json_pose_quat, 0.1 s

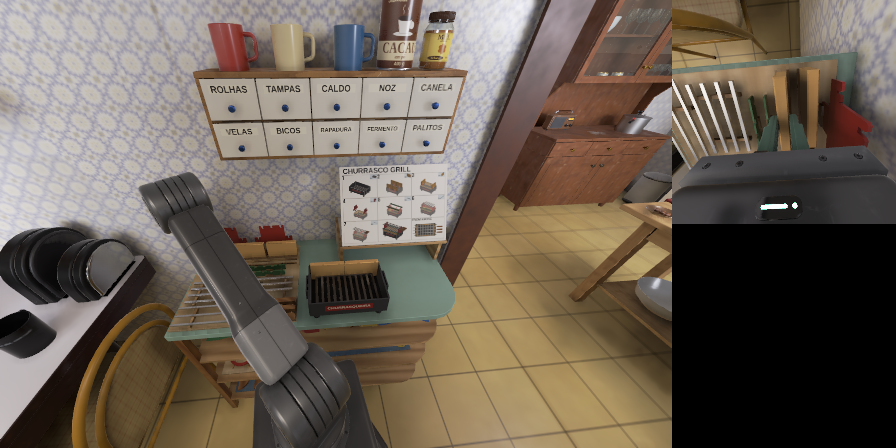R 678 318 108, 0 0 -100, 99 -14 0, 15. Base. Camera -82 -17 749, 77 -18 -61, -23 -97 0
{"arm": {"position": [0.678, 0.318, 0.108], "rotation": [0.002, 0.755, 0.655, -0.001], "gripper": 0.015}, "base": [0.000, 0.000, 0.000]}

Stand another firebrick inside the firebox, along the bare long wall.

{"arm": {"position": [0.662, 0.292, 0.139], "gripper": 0.000}}
